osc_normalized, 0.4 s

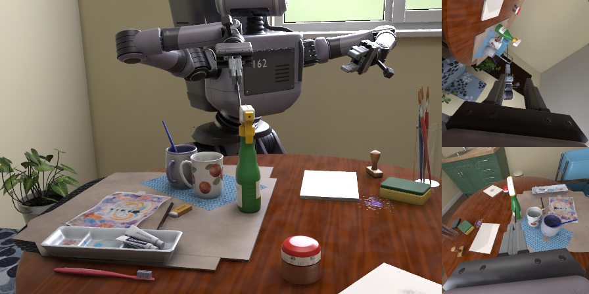R 477 -361 254, 75 -43 -50, -50 -86 -1, 3. L 455 64 257, 31 -95 -3, 43 11 90, 40. Camera 1504 -1045 425, -82 50 -28, 53 85 -3

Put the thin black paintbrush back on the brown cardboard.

[-0.464, -0.503, 0.146, 0.158, 0.187, -0.569, 1.00, 0.000, 0.000, 0.000, 0.000, 0.000, 0.000, 0.15]
